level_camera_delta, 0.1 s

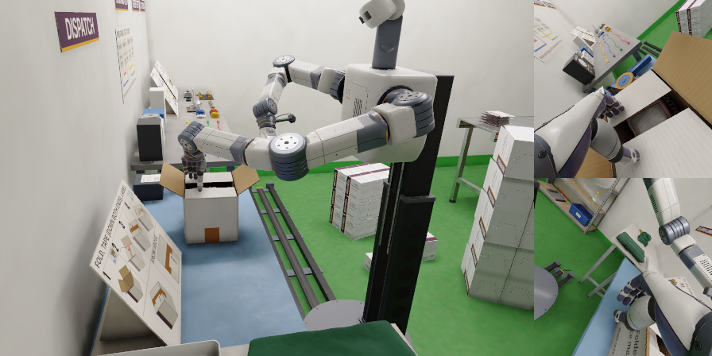R 38 488 1287, -4 98 -19, 28 -17 -95, 15, tips 15 32 124, 21 62 126, 4 62 126, -12 63 122, -28 65 109. L -213 521 1212, -1 100 4, 20 4 -98, 78, tips 15 0 124, 21 -93 125, 4 -93 125, -12 -94 121, -28 -95 107. Base. Camera 702, 1 38 92, 100 -3 0

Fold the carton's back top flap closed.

R487528496500500501500t500500500i500500500m500500499r500500500l500501500 L499502499500500500502t500501499i500500500m500498501r500499500l500499500 B500500500
